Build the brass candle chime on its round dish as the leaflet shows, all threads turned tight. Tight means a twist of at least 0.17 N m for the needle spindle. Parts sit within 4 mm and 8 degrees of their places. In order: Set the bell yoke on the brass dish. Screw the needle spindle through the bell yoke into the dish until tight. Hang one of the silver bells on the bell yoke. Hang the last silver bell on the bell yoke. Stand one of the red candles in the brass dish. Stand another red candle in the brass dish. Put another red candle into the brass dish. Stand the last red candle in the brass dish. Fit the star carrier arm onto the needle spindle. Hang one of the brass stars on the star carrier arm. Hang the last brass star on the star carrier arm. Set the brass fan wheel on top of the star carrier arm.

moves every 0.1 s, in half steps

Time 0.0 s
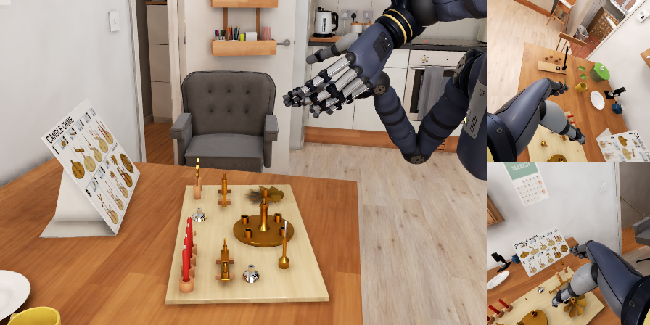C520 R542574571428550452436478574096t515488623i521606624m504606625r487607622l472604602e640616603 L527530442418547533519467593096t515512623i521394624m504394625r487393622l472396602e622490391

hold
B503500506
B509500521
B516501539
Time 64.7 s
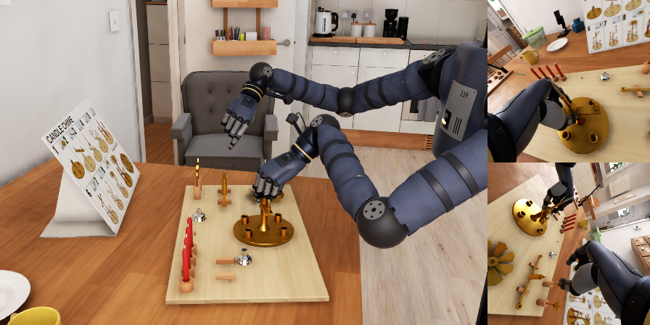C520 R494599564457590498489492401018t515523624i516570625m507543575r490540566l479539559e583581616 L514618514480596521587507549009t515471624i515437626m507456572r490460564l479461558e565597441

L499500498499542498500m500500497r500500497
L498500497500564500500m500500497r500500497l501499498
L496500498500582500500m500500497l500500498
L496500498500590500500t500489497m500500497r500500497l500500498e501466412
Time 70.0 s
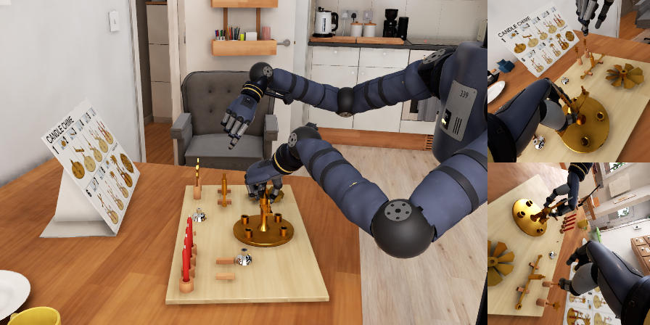C520 R494599564457590498489492401018t515523624i516570625m507543575r490540566l479539559e583581616 L514618514505596527591507458008t516470624i515437625m507456567r490460559l479460553e564586415

L497502502502584499500t499490497i502514496m500500497l500499498
L497502502500580500500t500490497m500499498r499499499
L497502502500580500500
L497502502500584500500
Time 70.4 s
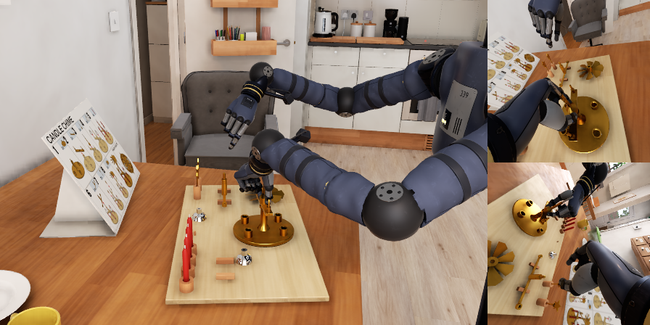C520 R494599564457590498489492401018t515523624i516570625m507543575r490540566l479539559e583581616 L514618514521596517544506410009t516470624i515437625m507455563r490458557l478459551e559580420

L500502503502588499500m500500499r500499499l500499500
L500502503500586497500
L502500503500572500500
L501500502500552500500
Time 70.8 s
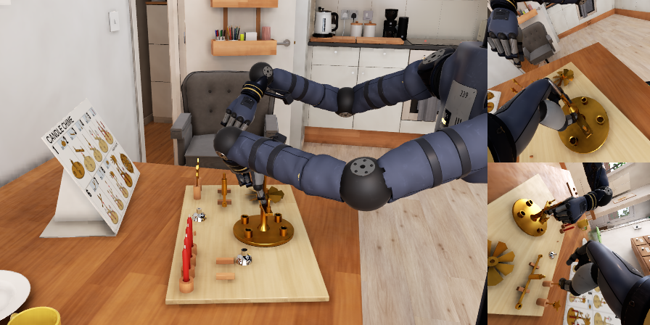C520 R494599564457590498489492401018t515523624i516570625m507543575r490540566l479539559e583581616 L514618514528596503485507401009t515470624i515437625m507455562r490457556l478458551e553576439

L502500499500528500500
L502500499498512501500
hold
hold
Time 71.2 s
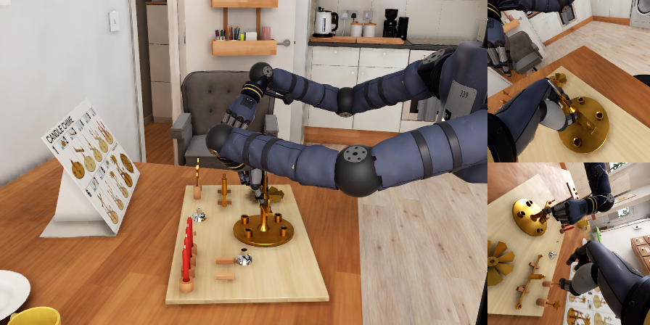C520 R494599564457590498489492401018t515523624i516570625m507543575r490540566l479539559e583581616 L514618514528596499472507404009t515470624i515437625m507455562r490457556l478458551e552574445

L500500497500500500500
Lt500495499i501506498
Lt500501500i500499500
Lt500502500i500499500
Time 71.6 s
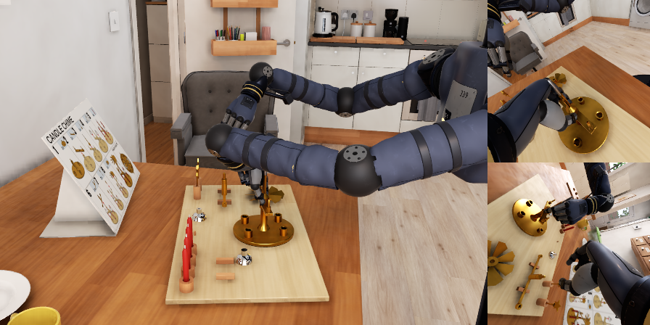C520 R494599564457590498489492401018t515523624i516570625m507543575r490540566l479539559e583581616 L514618514528596499472507404010t514470624i515436626m507455562r490457556l478458551e552574445

L502500499500496500500t500503500i500498500
L502500499500478500500t500504500i500497500
L500498497500454500500t500502500e512520429
L498496494500428500500t500501500i500497500m500501504r500502502l500501501
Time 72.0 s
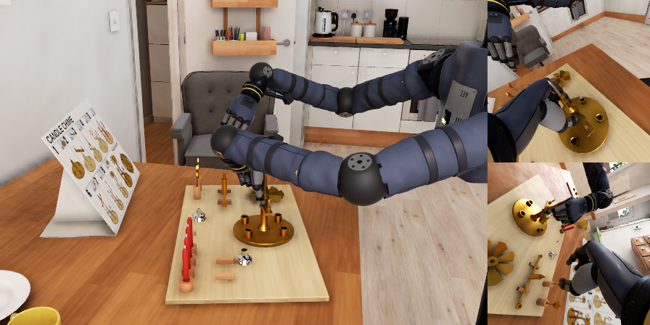C520 R494599564457590498489492401018t515523624i516570625m507543575r490540566l479539559e583581616 L514618514528596503488507401015t514474624i515432626m507455562r490457556l478458551e553576438

L501498492498410501500t501501501m500502507r500503504l501502505
L504498495501408502500m500502507r500501506l500501503
L506498498503414500500m499500506r500500504l501502503
L507500500502418499500m500500502r500500502l501502503e532532456
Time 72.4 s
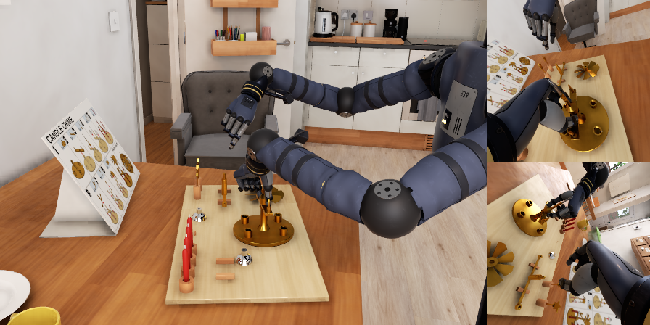C520 R494599564457590498489492401018t515523624i516570625m507543575r490540566l479539559e583581616 L514618513520596519551506414016t515475625i515430626m507457570r490459562l478460555e560580418

L504498499500416500500m500500502r500500502e534554485
L503500498500414500500m500500502r500500502
L504500499500408500500r500500502l500500502
L506500501500398500500m500499502r500500502
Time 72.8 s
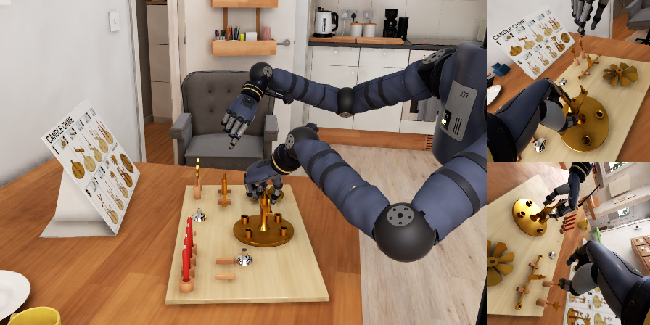C520 R494599564457590498489492401018t515523624i516570625m507543575r490540566l479539559e583581616 L514618513505596527592506461016t515475625i515430626m506457573r490460564l479462558e566590417

L504500502500392500500r500500502
L504500502498394501500t500496500i500504500l500499501e492528596
L504502502498410501500t500494500i500506500
L503502500497432500500t500494500i500506500
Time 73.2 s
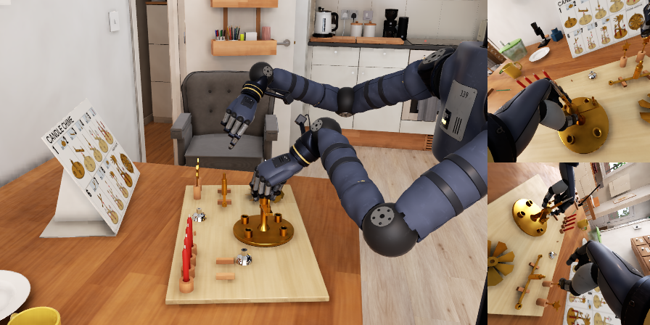C520 R494599564457590498489492401018t515523624i516570625m507543575r490540566l479539559e583581616 L514617514484596525594507533012t515472625i515433626m507457574r490460566l479461560e565597434

L503506500496456498500t500499500i501506500e495504554
L500504500497476500500i501507500
L500502500499492498500t501494498i501506498
L500502500499502498500t501487497i501508497m500500497r500500497l500500498
